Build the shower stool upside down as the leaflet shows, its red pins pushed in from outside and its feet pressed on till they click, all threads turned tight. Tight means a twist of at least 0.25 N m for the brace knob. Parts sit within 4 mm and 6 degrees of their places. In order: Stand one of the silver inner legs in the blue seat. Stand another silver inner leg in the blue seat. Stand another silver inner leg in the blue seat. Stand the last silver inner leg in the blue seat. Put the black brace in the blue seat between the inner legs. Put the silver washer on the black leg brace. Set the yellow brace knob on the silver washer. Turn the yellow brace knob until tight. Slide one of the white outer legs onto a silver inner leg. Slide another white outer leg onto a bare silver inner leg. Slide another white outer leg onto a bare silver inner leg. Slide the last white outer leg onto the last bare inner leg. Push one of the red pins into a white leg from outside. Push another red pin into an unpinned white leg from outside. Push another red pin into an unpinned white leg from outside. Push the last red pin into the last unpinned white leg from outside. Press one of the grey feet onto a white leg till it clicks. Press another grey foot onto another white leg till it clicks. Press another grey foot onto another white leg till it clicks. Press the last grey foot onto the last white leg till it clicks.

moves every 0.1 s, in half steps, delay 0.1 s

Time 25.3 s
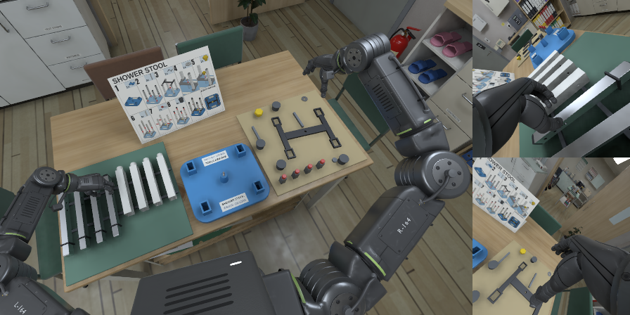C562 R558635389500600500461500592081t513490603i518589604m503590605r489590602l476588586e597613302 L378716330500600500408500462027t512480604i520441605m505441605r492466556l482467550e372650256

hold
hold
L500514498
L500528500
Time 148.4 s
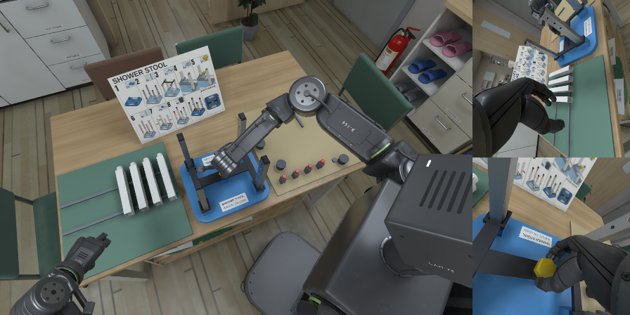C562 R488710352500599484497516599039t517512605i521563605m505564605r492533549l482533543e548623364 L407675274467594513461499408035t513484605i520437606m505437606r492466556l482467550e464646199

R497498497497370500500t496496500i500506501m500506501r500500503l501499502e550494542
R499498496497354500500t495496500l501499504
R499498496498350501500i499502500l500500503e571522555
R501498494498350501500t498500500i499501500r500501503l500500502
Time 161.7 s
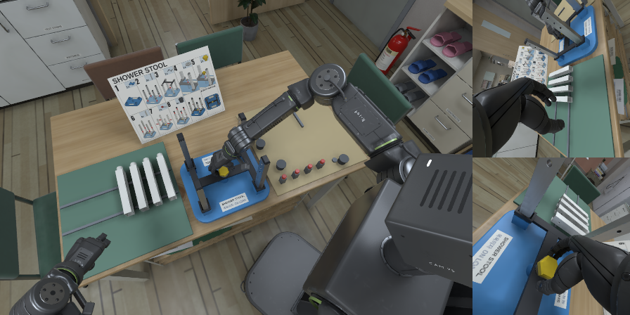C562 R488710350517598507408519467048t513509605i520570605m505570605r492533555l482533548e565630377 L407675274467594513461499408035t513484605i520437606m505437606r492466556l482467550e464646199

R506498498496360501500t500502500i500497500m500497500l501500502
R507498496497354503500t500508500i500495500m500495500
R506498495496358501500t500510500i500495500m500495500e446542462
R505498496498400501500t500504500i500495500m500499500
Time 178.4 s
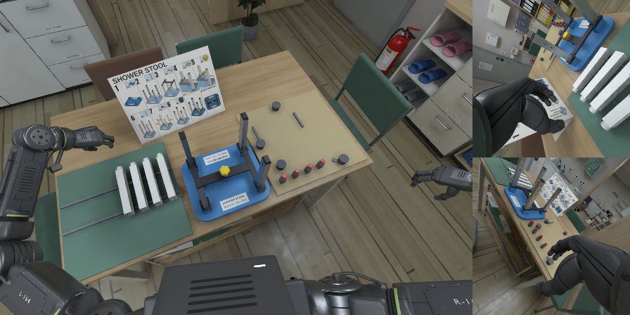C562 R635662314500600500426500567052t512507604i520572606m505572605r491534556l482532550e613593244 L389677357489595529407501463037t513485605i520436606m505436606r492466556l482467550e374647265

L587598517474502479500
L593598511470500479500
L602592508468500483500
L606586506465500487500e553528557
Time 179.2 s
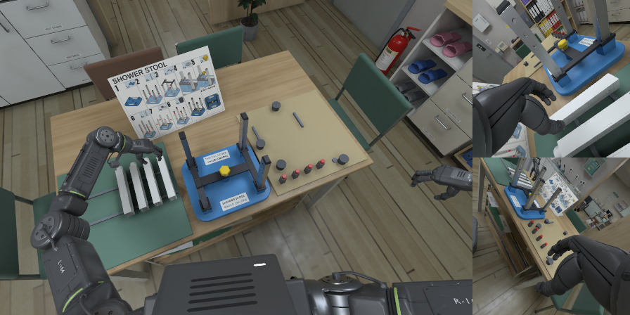C562 R635662314500600500426500567052t512507604i520572606m505572605r491534556l482532550e613593244 L422708360506599492408502462039t513486605i520435606m505435606r492466556l482467550e390659283

L522526502488500499500e528498527
L508512501
hold
hold
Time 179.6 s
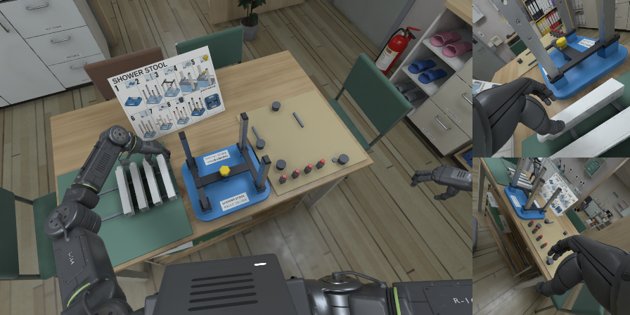C562 R635662314500600500426500567052t512507604i520572606m505572605r491534556l482532550e613593244 L426713361507598484407500462039t513486605i520435606m505435606r492466556l482467550e396659289

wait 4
L496500498
hold
hold
hold
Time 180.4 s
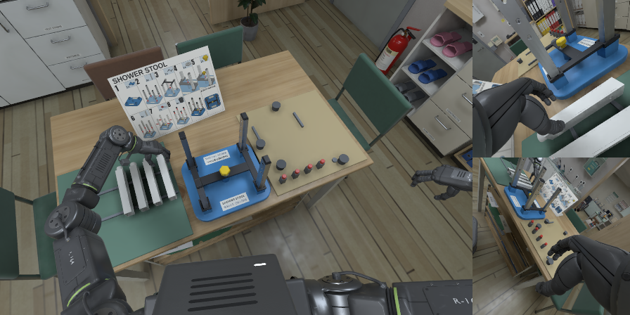C562 R635662314500600500426500567052t512507604i520572606m505572605r491534556l482532550e613593244 L426713361507599484407500462039t513486605i520435606m505435606r492466556l482467550e396659289

L500514498
L500532496
L502550496
L500558496t500496500i500503500m500504500
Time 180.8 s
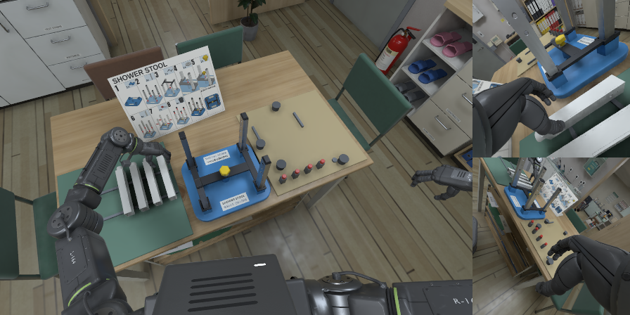C562 R635662314500600500426500567052t512507604i520572606m505572605r491534556l482532550e613593244 L426718361507599484407500462039t513486605i520435606m505435606r492466556l482467550e397661289

L500550498t500494500i500506500m500506500
L498538498t500494500m500506500
L500520498t500495500i500506500m500506500
L500510498t500495500i500506500m500506500
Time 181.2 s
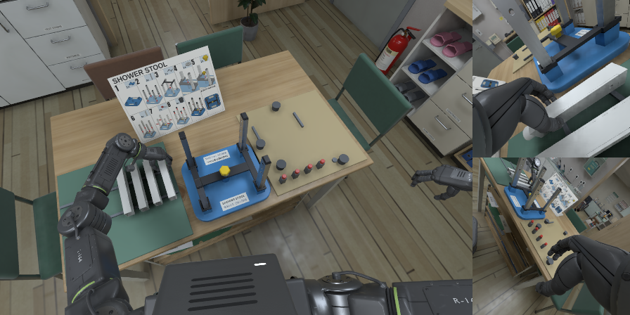C562 R635662314500600500426500567052t512507604i520572606m505572605r491534556l482532550e613593244 L426725361507599484407500462026t513480605i520442606m505442606r492466556l482467550e401664290

Lt500500499i500506500m500507500
Lt500495499i499502500m500503499
Lt501486497i499505498m500506497r500500498l500500499
Lt502478494i498508497m500508496l501500498
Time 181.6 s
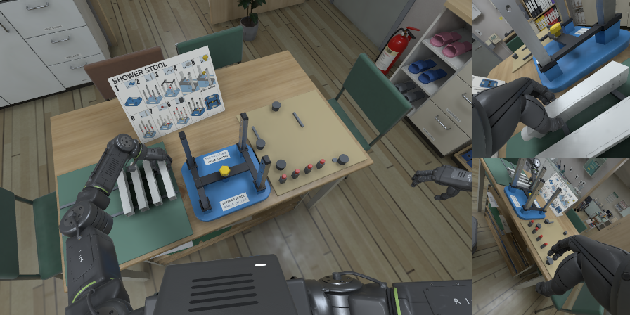C562 R635662314500600500426500567052t512507604i520572606m505572605r491534556l482532550e613593244 L426726361506599484407500462024t513480605i520444606m505445606r492466555l482467550e401664290

Lt502477493i499509497m499509496r500500497
L498494498t502477493i499510497m499511496l501500498
L498468498i499511497r500500498l500500498
L498436496502500500500r500500498l500500498
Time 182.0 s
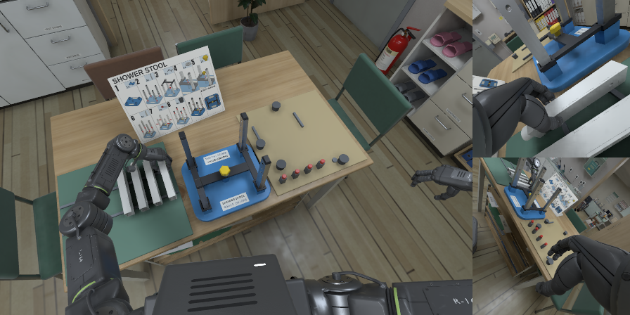C562 R635662314500600500426500567052t512507604i520572606m505572605r491534556l482532550e613593244 L426725361506599484407500462022t513479605i520445605m505445606r492466552l483467547e400664290

L499406490512500503500r500500498l500500498
L500388482522500504500e426458453
L501378470534500505500r500500498l500499498e414454431
L506372458542502504500e415452423
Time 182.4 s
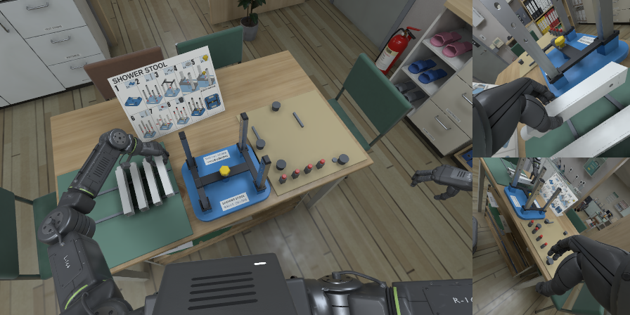C562 R635662314500600500426500567052t512507604i520572606m505572605r491534556l482532550e613593244 L426710360504600492407501462022t513479605i520445605m505445606r492466550l482467545e392660285

L515368453546502504500
L525366454548500503500r500499498l500499499
L538368462546498502500
L549370469544498502500
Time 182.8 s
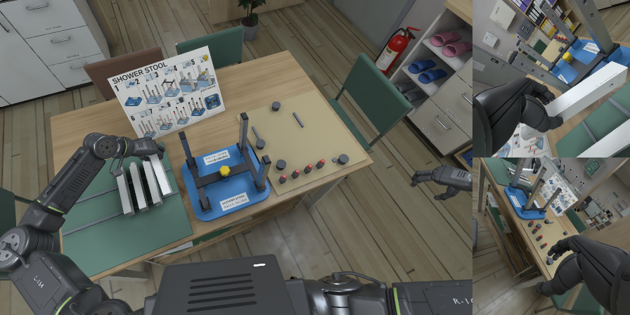C562 R635662314500600500426500567052t512507604i520572606m505572605r491534556l482532550e613593244 L430685353500597523407509463022t513479605i521445605m505445606r492465548l482465544e377650269

L562376478542498502500
L572380487542496502500r499499499l500500499
L583388498542496504500
L590394507540494506500
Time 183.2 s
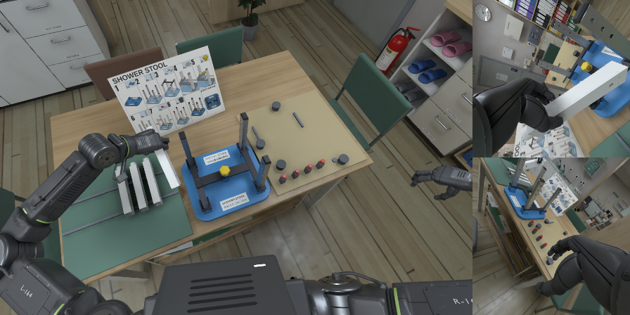C562 R635662314500600500426500567052t512507604i520572606m505572605r491534556l482532550e613593244 L441664351497588547408515464022t513479605i521445605m505445606r491464547l482465543e375645268

L597400516537494508500e538480568
L602408522537494510500e549478579
L606414528535496511500
L607422533535494513500
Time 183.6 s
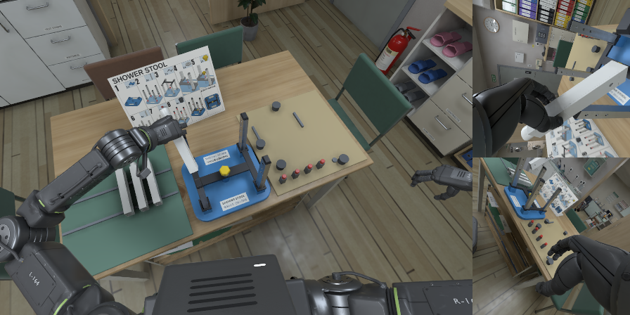C562 R635662314500600500426500567052t512507604i520572606m505572605r491534556l482532550e613593244 L458647356490576564408518465022t513479605i521445605m505445606r491464547l482465543e383641281

L611428539535494515500
L612434543534494519500
L616440548534496521500
L616446552534496523500
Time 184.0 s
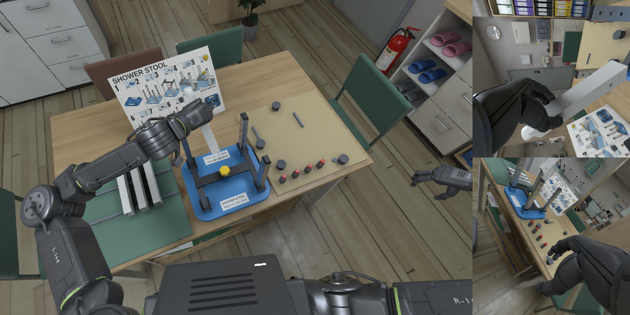C562 R635662314500600500426500567052t512507604i520572606m505572605r491534556l482532550e613593244 L478635364480560577408515465022t513479605i521445605m505445606r491464547l482465543e400637297

L617454554535496528500
L613462555537494530500
L605472553537496532500
L590482547535496530500e600476528
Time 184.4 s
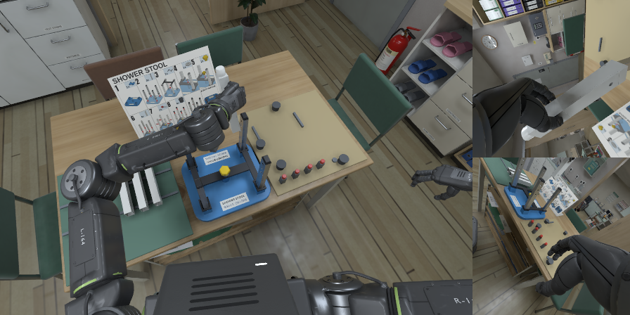C562 R635662314500600500426500567052t512507604i520572606m505572605r491534556l482532550e613593244 L497628374469539587407507464022t513479605i521445605m505445606r491464547l482465543e421632307

L565494535530498525500
L542504522524500518500t501477493
L521508512519500514500
L509510507513500509500
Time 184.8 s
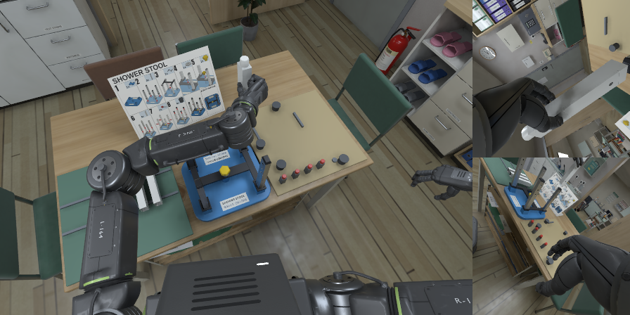C562 R635662314500600500426500567052t512507604i520572606m505572605r491534556l482532550e613593244 L507627380465521591407501464022t513479605i521445605m505445606r491464547l482465543e431630310

hold
L500504500
hold
hold
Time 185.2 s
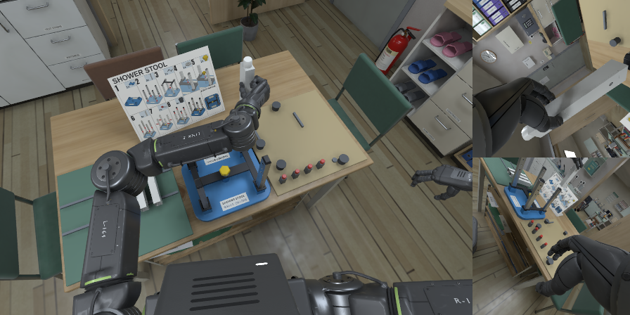C562 R635662314500600500426500567052t512507604i520572606m505572605r491534556l482532550e613593244 L508628380464518592407500463022t513479605i521445606m505445606r491464547l482465543e432631310

hold
L498514496502502502500
L499528494504502502500
L499540494
L498542496
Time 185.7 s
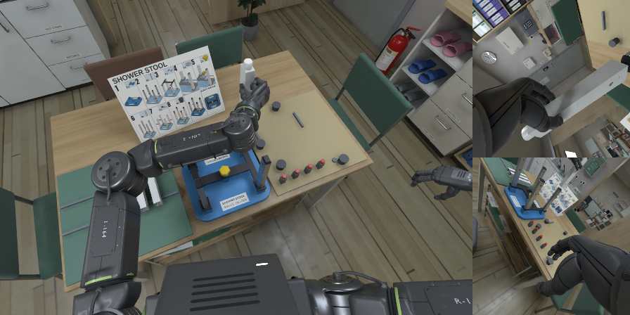C562 R635662314500600500426500567052t512507604i520572606m505572605r491534556l482532550e613593244 L508631380465516592407499464022t513479605i521445606m505445606r491464547l482465543e431633310

L498556498
L498572498
L498588498e500548496
L496594496e499550494
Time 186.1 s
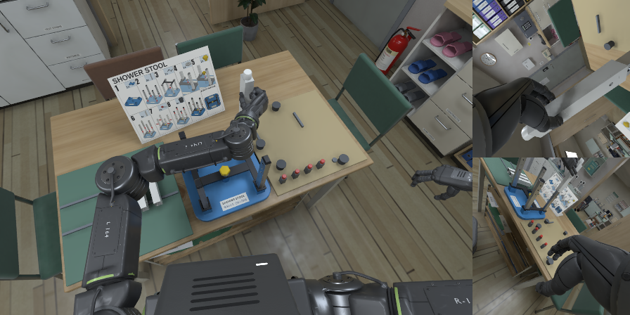C562 R635662314500600500426500567052t512507604i520572606m505572605r491534556l482532550e613593244 L508641380465516592407499464022t513479605i521445606m505445606r491464547l482465543e430640309

L498594496
L498588496
L498570498
L498546498
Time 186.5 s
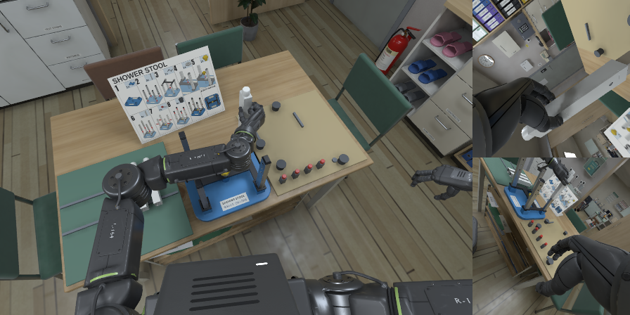C562 R635662314500600500426500567052t512507604i520572606m505572605r491534556l482532550e613593244 L508657380465516592407499464022t513479605i521445606m505445606r491464547l482465543e430649308

L498524498
hold
L498500496
hold
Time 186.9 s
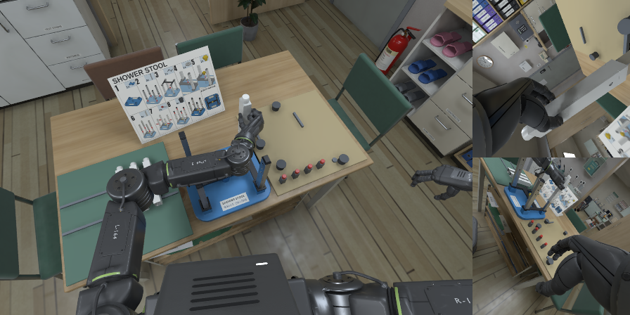C562 R635662314500600500426500567052t512507604i520572606m505572605r491534556l482532550e613593244 L508662380465516592407499464022t513479605i521445606m505445606r491464547l482465543e431651307

hold
L498496498t500483495i498508498m500508497
Lt500494499i499503499m500503499
Lt500501500i500499500m500499500
L498496498t500501500i501499500m500499500
Lt500501500i500498500m500498500
L499494494t500502500i500498500m500498500
L504488482t500505500i500495500m500494500r500501501l500500501
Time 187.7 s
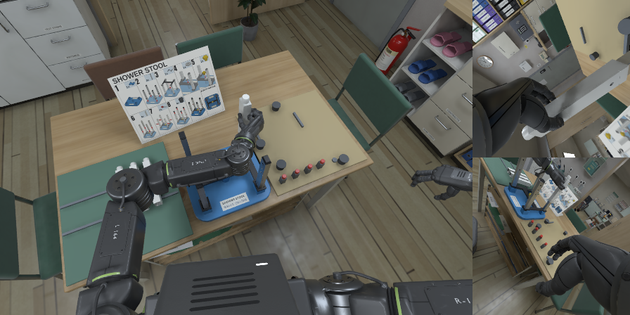C562 R635662314500600500426500567052t512507604i520572606m505572605r491534556l482532550e613593244 L508661380465516592407499464027t513481605i520442606m505442606r491464547l482465543e431651307

L507478467t500508499i500491499m500491499r500502503l501502502
L505466444498500500500t500506499r500501505l500501503
L493456429492502499500t500499500i499500500m500500499e478474502
L453454427480506494500t500499500i500501500m500501500r500500502l500500505e440466494
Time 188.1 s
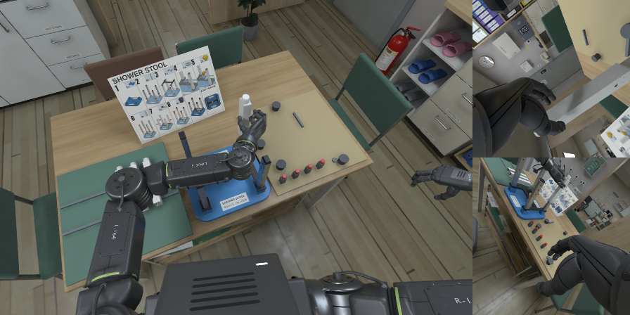C562 R635662314500600500426500567052t512507604i520572606m505572605r491534556l482532550e613593244 L509657372465517592406499465041t513488604i520434605m505434605r491466551l482466545e429649308

L410458433471508489500r500500502e396466478
L379464438463510484500e371466461
L367470441459508484500r500500502
L367478445456508482500r500500502
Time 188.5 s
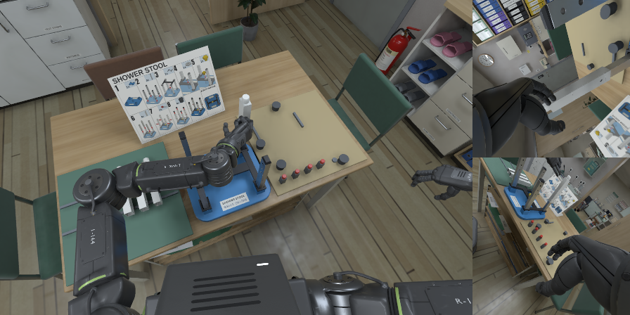C562 R635662314500600500426500567052t512507604i520572606m505572605r491534556l482532550e613593244 L492651361472537589404500470038t513486604i520436605m505435605r491466553l482467549e409643302

L370486449456506482500
L376496454454504479500
L378508456454502479500r500500501
L379522462454502479500
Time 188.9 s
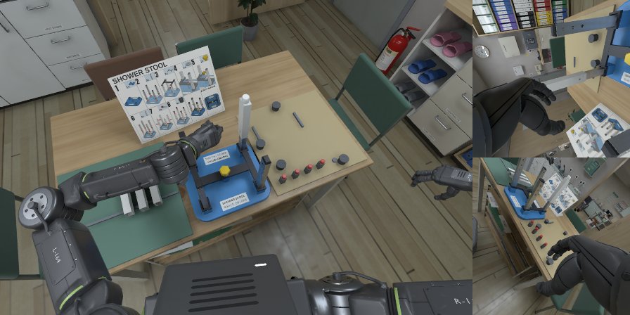C562 R635662314500600500426500567052t512507604i520572606m505572605r491534556l482532550e613593244 L471651353481561577404503473039t513487604i520436605m505435605r491466555l482467550e389639288

L379536468454500479500
L380552474454498481500
L383568481453496483500
L389582487455494484500
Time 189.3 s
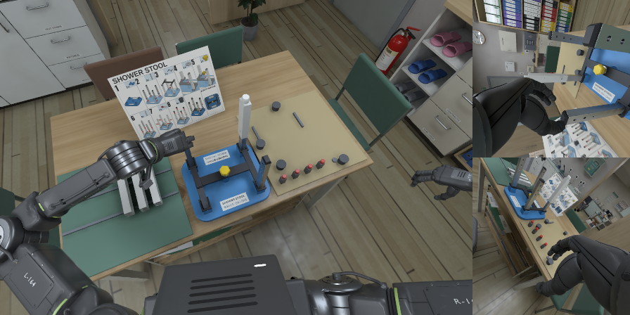C562 R635662314500600500426500567052t512507604i520572606m505572605r491534556l482532550e614593244 L454658348488579560404506472039t513487604i520436605m505435605r491466555l482467550e379639276

L394592494457494486500
L402600498459494488500
L407606503461494490500e490516475
L413612508465494493500
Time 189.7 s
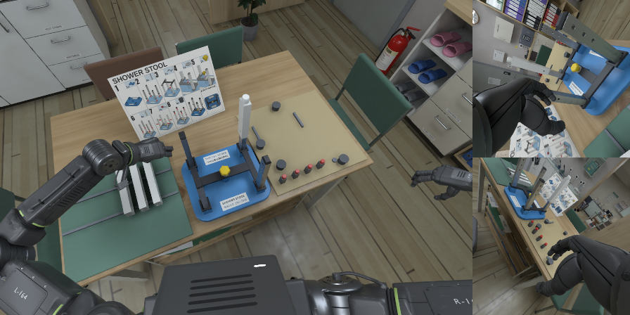C562 R635662314500600500426500567052t512507604i520572606m505572605r491534556l482532550e614593244 L435677346494594535406506467039t513487604i520436605m505435605r491466555l482467550e373643264

L419614510466494495500
L425618511468494495500
L430616513468496495500
L443606512472496495500
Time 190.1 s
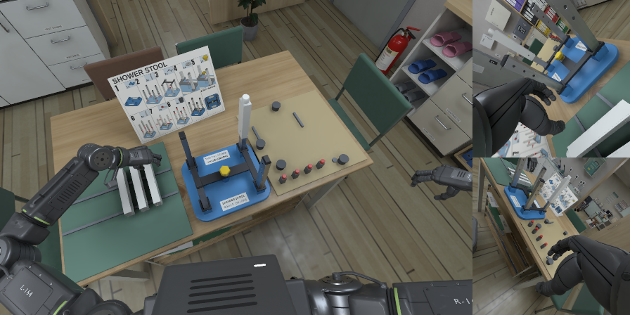C562 R635662314500600500426500567052t512507604i520572606m505572605r491534556l482532550e614593244 L421698348498599515407503464039t513487604i520436605m505435605r491466555l482467550e375648266

L455592512476496498500
L469568507482498498500
L482546504486498499500
L492524501
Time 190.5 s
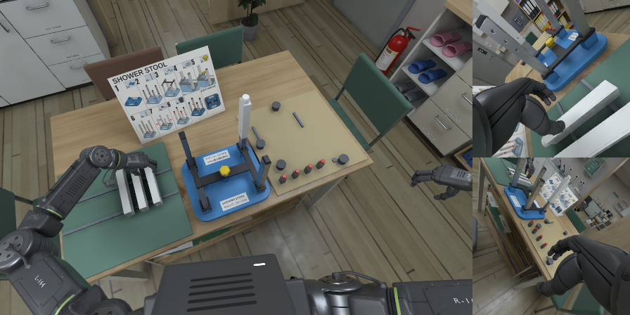C562 R635662314500600500426500567052t512507604i520572606m505572605r491534556l482532550e613593244 L415711349500600502407501462039t513487604i520436605m505435605r491466555l482467550e379653271

L496512500496500500500
hold
hold
hold
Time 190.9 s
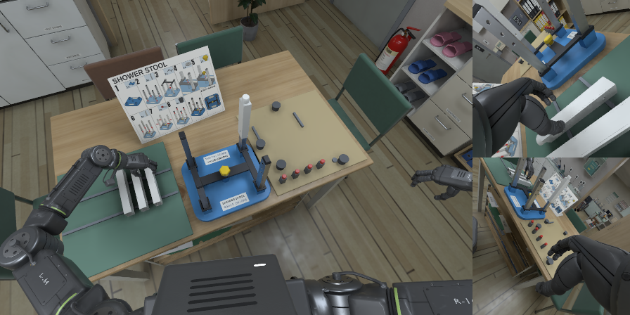C562 R635662314500600500426500567052t512507604i520572606m505572605r491534556l482532550e613593244 L415713349500600500407500462039t513487604i520436605m505435605r491466555l482467550e380654272

L500516498
L502534498500498500500e506508505
L502552496
L502558498t500497500i499502500m500503500
L500550498t500495500i499504500m500505500
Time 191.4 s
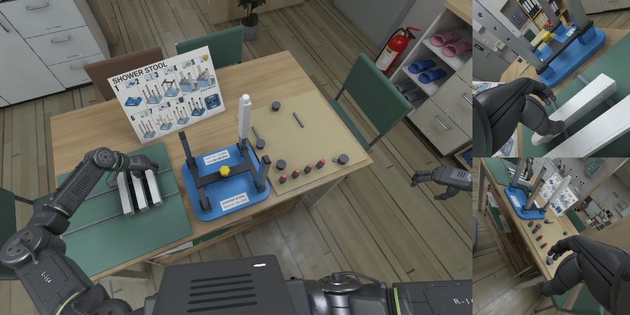C562 R635662314500600500426500567052t512507604i520572606m505572605r491534556l482532550e613593244 L415719349500600500408500461039t513486604i520436605m505435605r491466555l482467550e381657273

L500538498i500504500m500505500
L500522498t500496500i500504500m500505500
Lt500496500i500504500m500505500
Lt500496500i500504500m500505500
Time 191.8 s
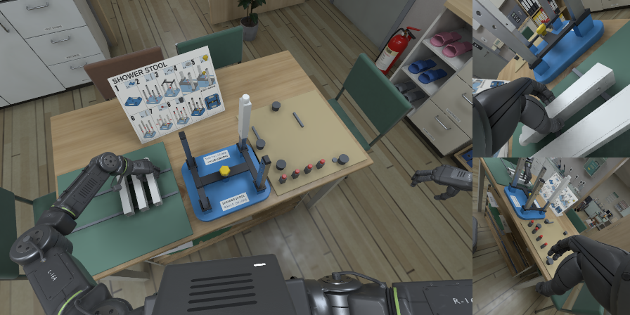C562 R635662314500600500426500567052t512507604i520572606m505572605r491534556l482532550e613593244 L415726349500600500408500461028t513481604i520441605m505442605r491466555l482467550e382659273

L498500498t499499500i500504500m500505500
Lt500501500i500504501m500500499
Lt500496499i500501500m500503499
Lt501487497i499503499m500506498r500500499l501500499
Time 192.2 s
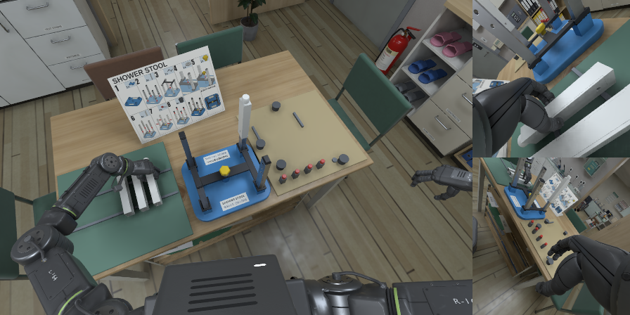C562 R635662314500600500426500567052t512507604i520572606m505572605r491534556l482532550e613593244 L415726349500600500408500461025t513482605i520444606m505444605r491466555l482467550e382659273

L498494498t502479494i499506497m500509496r500500497l501500498
L500468498t502478493i499508497m499510496
L500436498502500502500i499509498m499511496l500500498
L504410500512498505500t501480494i499509498r500500498l500500498
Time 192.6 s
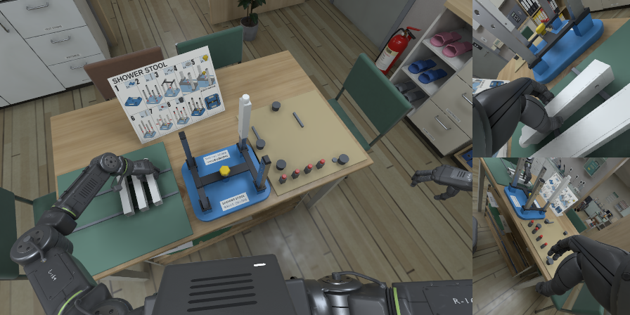C562 R635662314500600500426500567052t512507604i520572606m505572605r491534556l482532550e613593244 L415723349500600500408500461022t513478604i520444605m505444605r492466553l482467548e381657273

L510396505523498510500i499510497r500500498
L519390508533498513500r500500498l500500498e469450471
L529386511538498518500e472448473
L537378510542498518500r500500498l500499498
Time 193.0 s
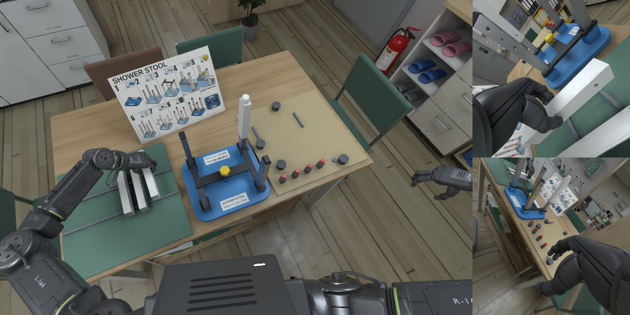C562 R635662314500600500426500567052t512507604i520572606m505572605r491534556l482532550e613593244 L417706351493599514408499460022t513479604i520444605m505444606r492466551l482467545e376649268

L544374506544498518500
L546370501544500518500
L549368497544502518500r500499498l500499499
L549370493544504518500
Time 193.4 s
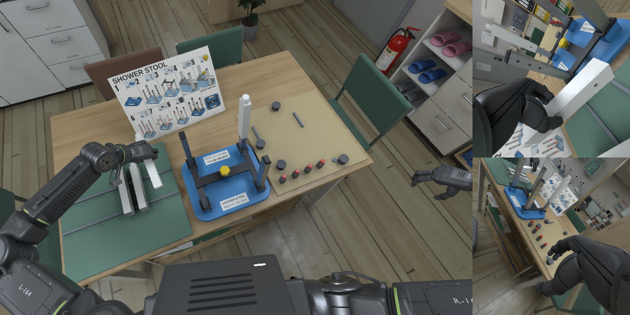C562 R635662314500600500426500567052t512507604i520572606m505572605r491534556l482532550e613593244 L423687353483592536409499459022t513479604i520444605m505445606r492466549l482466544e373644265

L551372489544506518500
L551378489544506518500
L551384489544506518500
L553394493544506518500e508476521
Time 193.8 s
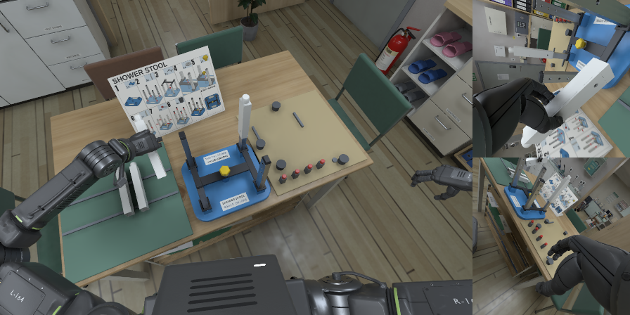C562 R635662314500600500426500567052t512507604i520572606m505572605r491534556l482532550e613593244 L433662353474574561408499461022t513479604i520444605m505445606r492465548l482465543e373638265

L555402495544506518500
L556412501545504516500
L554422505547504517500
L553434511547502517500
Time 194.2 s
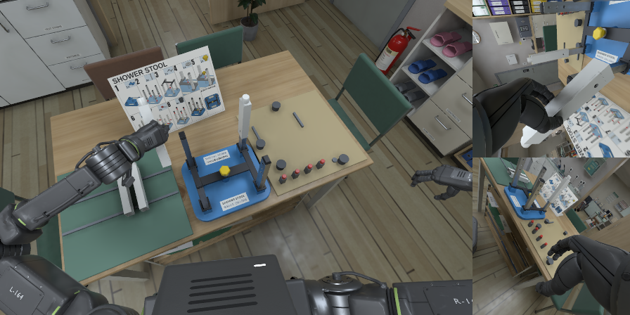C562 R635662314500600500426500567052t512507604i520572606m505572605r491534556l482532550e613593244 L442645353469552579407499464022t513479604i520444605m505445606r492465548l482465543e375636270

L553444515547502517500
L550458519547500517500
L546470521547500517500
L538486520543500514500
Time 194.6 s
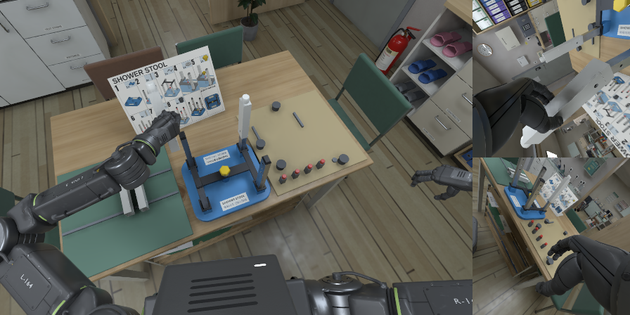C562 R635662314500600500426500567052t512507604i520572606m505572605r491534556l482532550e613593244 L451635357465526590407499464022t513479604i520444605m505445606r492465548l482465543e380638278

L529498515537500512500
L517506510529500509500
L508506503522500506500
L502504500512500505500
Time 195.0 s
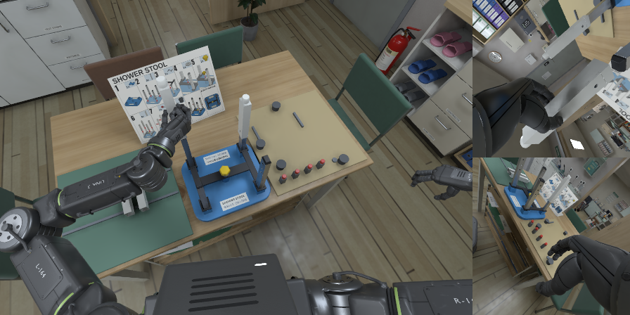C562 R635662314500600500426500567052t512507604i520572606m505572605r491534556l482532550e613593244 L456633360464504593407500464022t513479604i520444605m505445606r492465548l482465543e383644281

L500502498506500503500
hold
L498500498
hold
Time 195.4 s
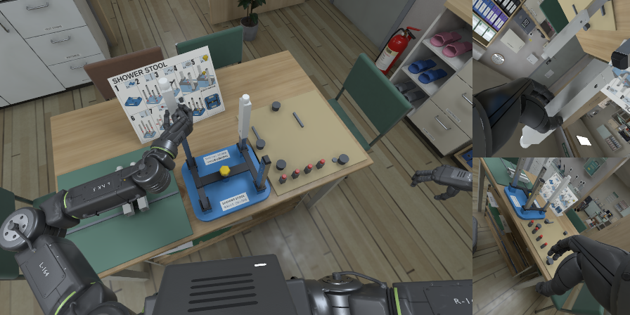C562 R635662314500600500426500567052t512507604i520572606m505572605r491534556l482532550e613593244 L457634360464500593407500464022t513479604i520444605m505445606r492465548l482465543e384645281

hold
hold
L498506496504500502500
L498514496505500507500t500480494r500499499
L498526496507500509500
